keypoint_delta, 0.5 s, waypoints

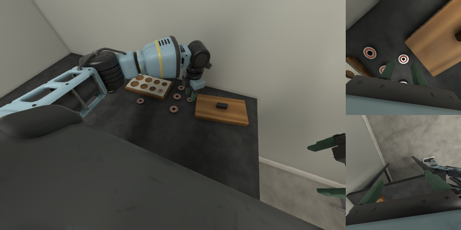R 407 348 49, 0 100 -1, -39 -2 -92, 110. L 87 434 397, 0 100 -1, 42 -1 -91, 42. Base. Head 23 57. Camera 1257, 0 84 54, 100 0 0

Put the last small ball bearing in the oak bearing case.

R500500500 L501525500499500505503500497 B500500500
